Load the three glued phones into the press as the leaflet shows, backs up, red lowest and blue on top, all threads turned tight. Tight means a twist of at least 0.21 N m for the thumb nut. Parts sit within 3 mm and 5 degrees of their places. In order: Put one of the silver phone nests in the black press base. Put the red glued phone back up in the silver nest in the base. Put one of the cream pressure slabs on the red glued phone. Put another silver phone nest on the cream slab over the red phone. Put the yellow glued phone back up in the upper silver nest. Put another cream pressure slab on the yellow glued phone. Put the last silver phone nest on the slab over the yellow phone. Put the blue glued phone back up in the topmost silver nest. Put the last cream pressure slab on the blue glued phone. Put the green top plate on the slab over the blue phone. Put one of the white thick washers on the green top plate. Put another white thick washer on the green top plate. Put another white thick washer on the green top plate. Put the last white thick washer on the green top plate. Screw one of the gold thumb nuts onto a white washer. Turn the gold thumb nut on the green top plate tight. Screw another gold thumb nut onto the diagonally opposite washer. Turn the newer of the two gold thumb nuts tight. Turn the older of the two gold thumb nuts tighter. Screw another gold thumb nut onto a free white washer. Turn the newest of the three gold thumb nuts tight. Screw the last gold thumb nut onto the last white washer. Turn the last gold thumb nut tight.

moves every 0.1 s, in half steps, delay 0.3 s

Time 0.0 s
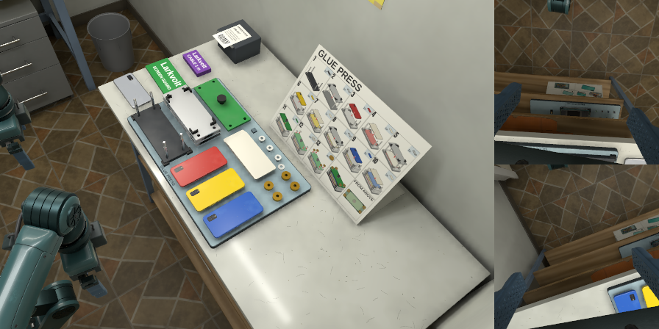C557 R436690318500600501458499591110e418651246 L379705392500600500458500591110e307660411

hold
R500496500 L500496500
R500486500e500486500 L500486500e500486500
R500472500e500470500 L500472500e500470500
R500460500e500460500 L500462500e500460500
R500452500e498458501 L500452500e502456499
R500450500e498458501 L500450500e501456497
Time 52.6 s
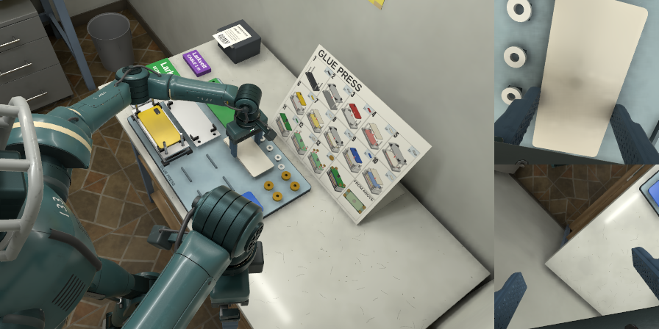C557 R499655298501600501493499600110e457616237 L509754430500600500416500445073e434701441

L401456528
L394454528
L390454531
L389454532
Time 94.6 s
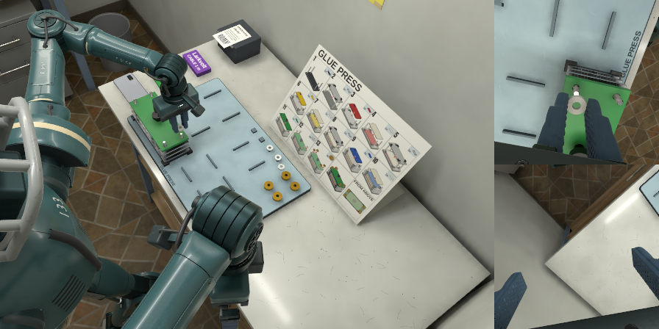C557 R499655298501600501493499600110e457616237 L463731429500600500417500445019e391668449

L500524500
L500522500
L500522500
L502520499
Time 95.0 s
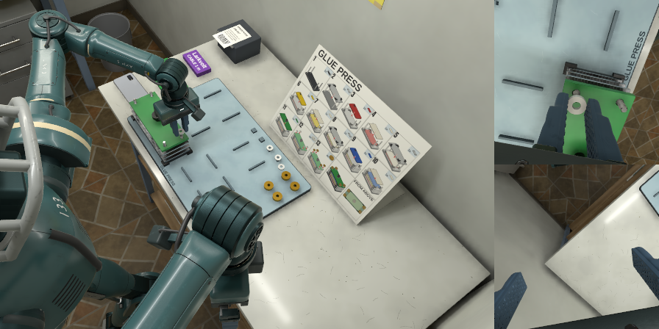C557 R499655298501600501493499600110e457616237 L463736429500600500417500445019e391668450

L502518499
L500512500
hold
hold
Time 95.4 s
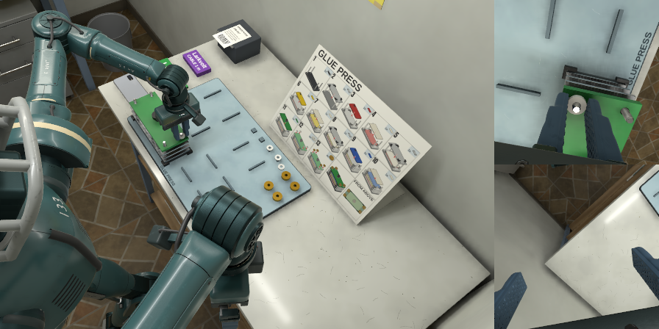C557 R499655298501600501493499600110e457616237 L463740429500600500417500445019e392669450

hold
L500500500500500500510
L500500500500500500509
hold
hold
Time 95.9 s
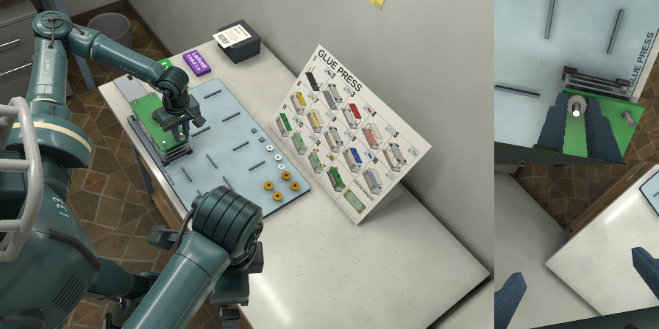C557 R499655298501600501493499600110e457616237 L462741429500600500417500445019e392669450

L500492500
L500478500
L504468499
L513466501
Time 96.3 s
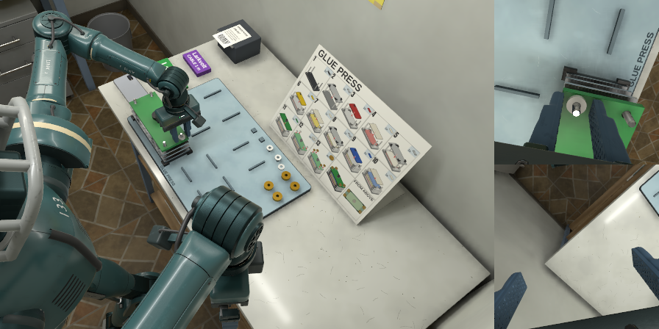C557 R499655298501600501493499600110e457616237 L462741429500600500417500445028e392669450

L534478504500500500503
L563502503
L590518504
L607524505
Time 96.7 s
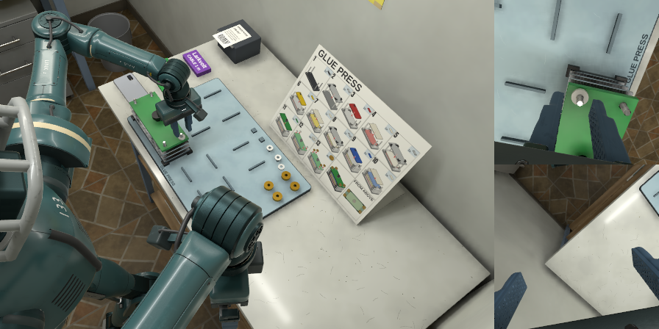C557 R499655298501600501493499600110e457616237 L466734429500600500417500445028e395670450

L615526506
L620526506e611556475
L620526506
L623526506
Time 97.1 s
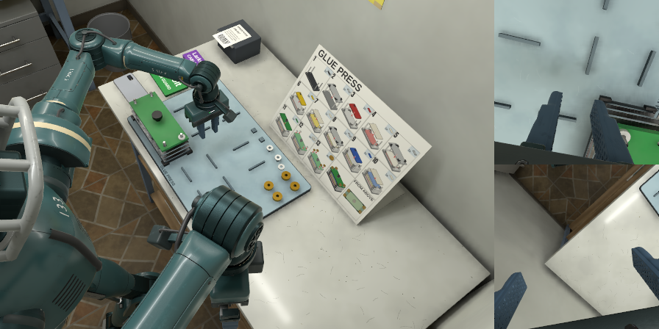C557 R499655298501600501493499600110e457616237 L485738431500600500417499445031e410681451

L615526506
L601522507
L581518506
L554512505
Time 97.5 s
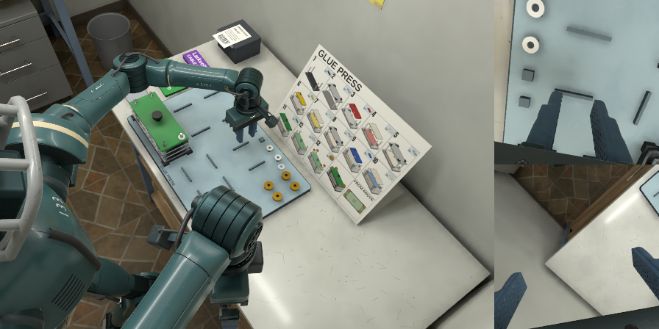C557 R499655298501600501493499600110e457616237 L512744432499600500417499445031e435692443

L529506504
hold
hold
L501500502
